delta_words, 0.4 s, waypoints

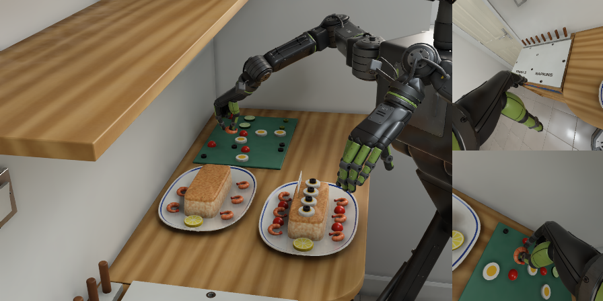R -26 758 1773, 0 100 1, -92 0 39, 3, tips 15 33 124, 16 58 125, 6 44 69, -10 41 61, -22 40 55. L 243 540 1017, 0 100 0, 85 0 53, 96, tips 15 12 123, 21 -106 124, 4 -106 125, -13 -107 122, -28 -104 102. Base. Camera 858, -2 43 90, 100 4 0

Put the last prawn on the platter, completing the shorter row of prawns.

R left 30 near 49 cw 18 close 3t501504499i500496500m500500500r500500500l500500500 L down 1 near 1 tipaway 0 B500500500
